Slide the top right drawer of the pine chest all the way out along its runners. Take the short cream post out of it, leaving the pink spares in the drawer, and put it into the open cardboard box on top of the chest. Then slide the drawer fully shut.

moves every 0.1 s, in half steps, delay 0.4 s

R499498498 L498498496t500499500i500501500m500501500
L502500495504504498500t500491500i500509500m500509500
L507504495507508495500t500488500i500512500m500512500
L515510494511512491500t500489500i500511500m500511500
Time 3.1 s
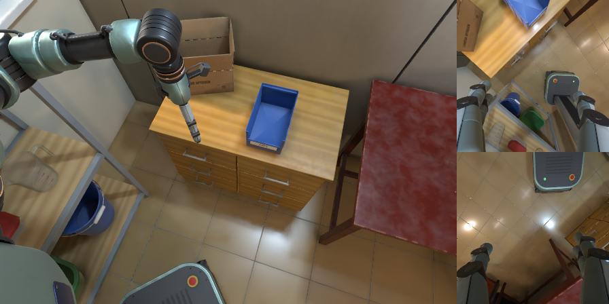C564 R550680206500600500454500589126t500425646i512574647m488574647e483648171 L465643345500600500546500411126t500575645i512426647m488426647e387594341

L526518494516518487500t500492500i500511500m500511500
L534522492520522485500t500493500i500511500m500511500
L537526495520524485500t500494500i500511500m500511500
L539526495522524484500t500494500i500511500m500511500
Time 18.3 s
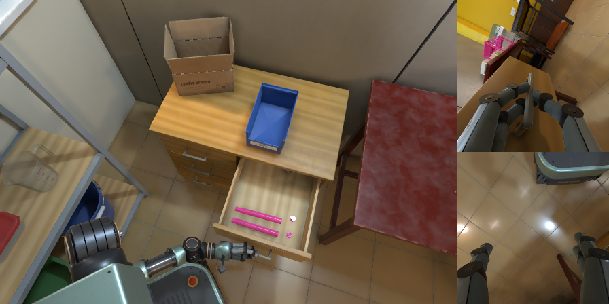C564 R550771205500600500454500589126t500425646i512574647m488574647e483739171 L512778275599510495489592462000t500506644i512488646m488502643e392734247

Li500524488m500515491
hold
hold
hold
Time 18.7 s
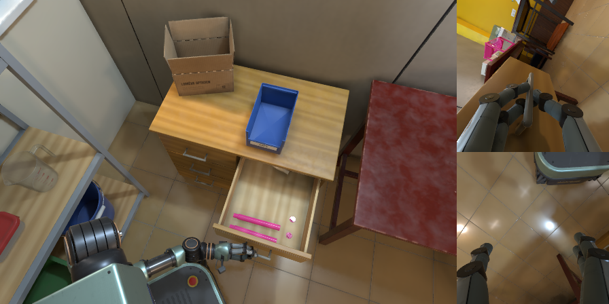C564 R550771205500600500454500589126t500425646i512574647m488574647e483739171 L512778275599510495489592462000t500506645i512488646m488502643e391734247

hold
hold
hold
hold
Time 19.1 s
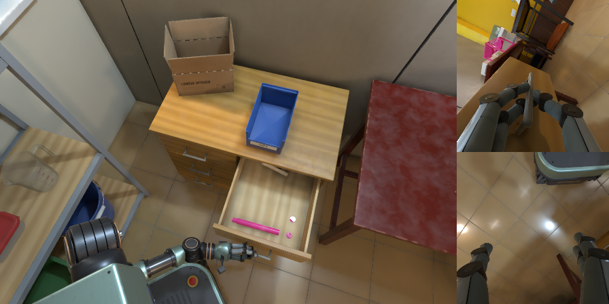C564 R550771205500600500454500589126t500425646i512574647m488574647e483739171 L512778275599510495489592462000t500506645i512488646m488502643e391734247

hold
hold
hold
hold
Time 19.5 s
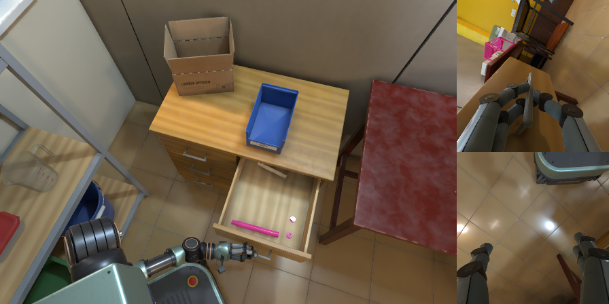C564 R550771205500600500454500589126t500425646i512574647m488574647e483739171 L512778275599510495489592462000t500506645i512488646m488502643e391734247

hold
hold
hold
hold
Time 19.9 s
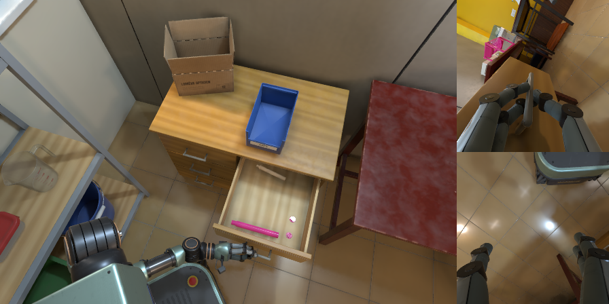C564 R550771205500600500454500589126t500425646i512574647m488574647e483739171 L512778275599510495489592462000t500506645i512488646m488502643e391734247

hold
hold
hold
hold
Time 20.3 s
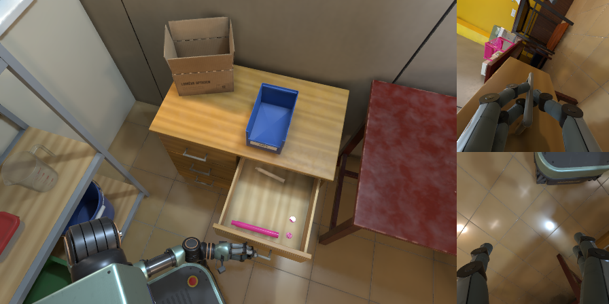C564 R550771205500600500454500589126t500425646i512574647m488574647e483739171 L512778275599510495489592462000t500506645i512488646m488502643e391734247

hold
hold
hold
hold
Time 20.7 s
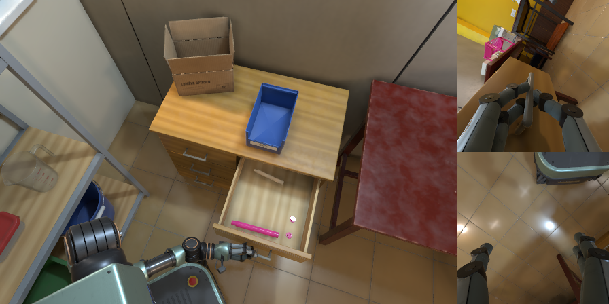C564 R550771205500600500454500589126t500425646i512574647m488574647e483739171 L512778275599510495489592462000t500506645i512488646m488502643e391734247

hold
hold
hold
hold
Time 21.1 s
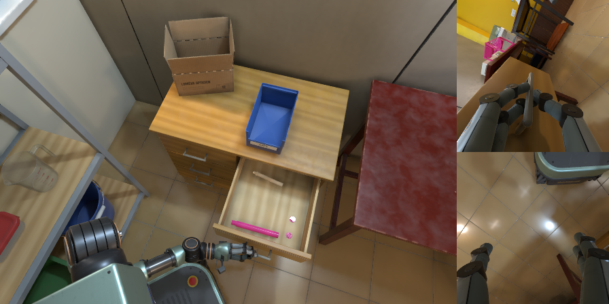C564 R550771205500600500454500589126t500425646i512574647m488574647e483739171 L512778275599510495489592462000t500506645i512488646m488502643e391734247

hold
hold
hold
hold
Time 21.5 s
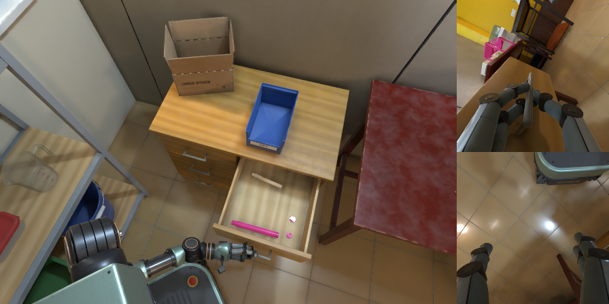C564 R550771205500600500454500589126t500425646i512574647m488574647e483739171 L512778275599510495489592462000t500506645i512488646m488502643e391734247

hold
hold
hold
hold
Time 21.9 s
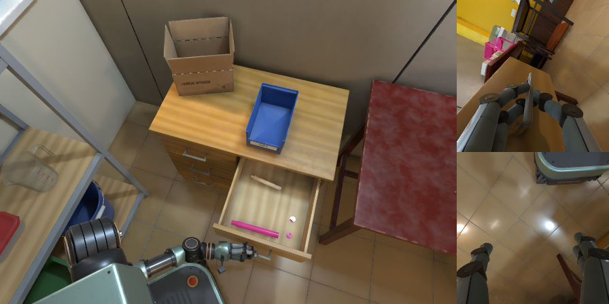C564 R550771205500600500454500589126t500425646i512574647m488574647e483739171 L512778275599510495489592462000t500506645i512488646m488502643e391734247

hold
hold
hold
hold
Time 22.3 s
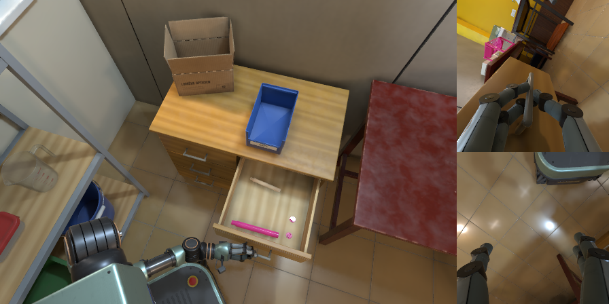C564 R550771205500600500454500589126t500425646i512574647m488574647e483739171 L512778275599510495489592462000t500506645i512488646m488502643e391734247

hold
hold
hold
hold
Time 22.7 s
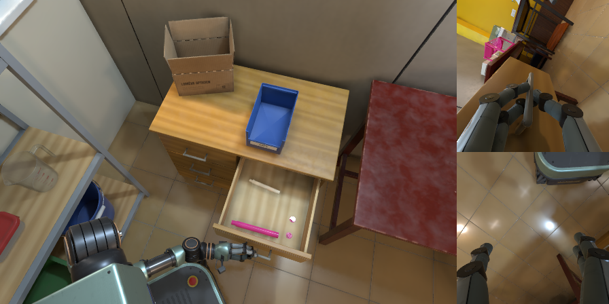C564 R550771205500600500454500589126t500425646i512574647m488574647e483739171 L512778275599510495489592462000t500506645i512488646m488502643e391734247

hold
hold
hold
hold
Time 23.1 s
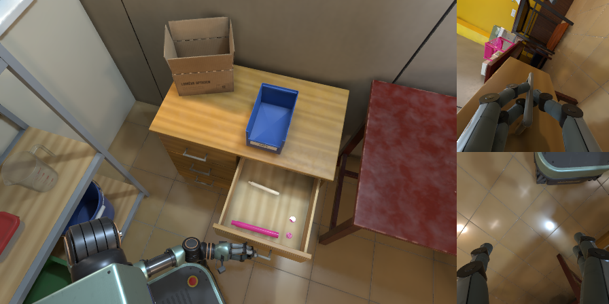C564 R550771205500600500454500589126t500425646i512574647m488574647e483739171 L512778275599510495489592462000t500506645i512488646m488502643e391734247

hold
hold
hold
hold
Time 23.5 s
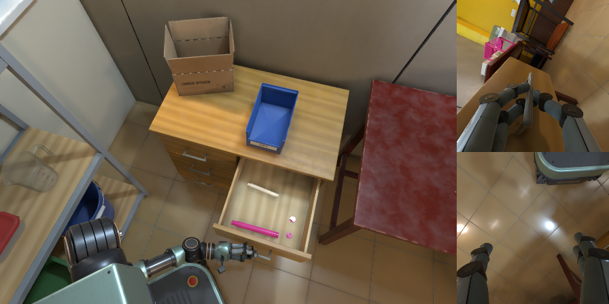C564 R550771205500600500454500589126t500425646i512574647m488574647e483739171 L512778275599510495489592462000t500506645i512488646m488502643e391734247

hold
hold
hold
hold
